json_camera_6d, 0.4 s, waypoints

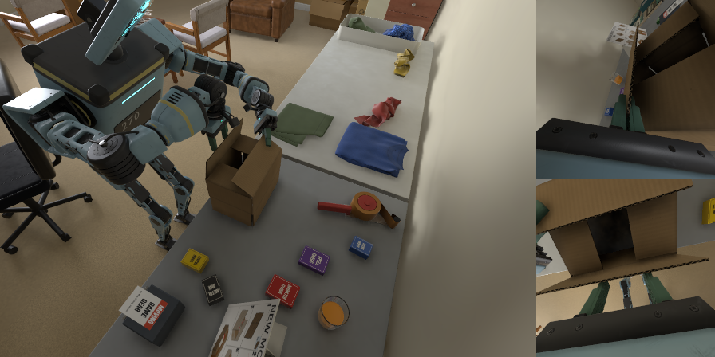R -168 -127 912, -2 61 79, -42 72 -56, 59. L -2 -130 985, 10 91 -40, -48 39 78, 3. Base. Camera 905, 3 -63 -78
{"right": {"position": [-0.168, -0.127, 0.912], "rotation": [0.907, 0.344, -0.243, -0.421, 0.716, -0.557], "gripper": 0.059}, "left": {"position": [-0.002, -0.130, 0.985], "rotation": [-0.871, -0.116, -0.478, -0.482, 0.390, 0.784], "gripper": 0.003}, "base": [0.000, 0.000, 0.000]}

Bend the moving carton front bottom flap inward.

{"right": {"position": [-0.133, -0.091, 0.928], "rotation": [0.905, 0.343, -0.250, -0.424, 0.715, -0.556], "gripper": 0.059}, "left": {"position": [0.003, -0.135, 0.971], "rotation": [-0.737, -0.195, -0.647, -0.676, 0.197, 0.710], "gripper": 0.001}, "base": [0.000, 0.000, 0.000]}
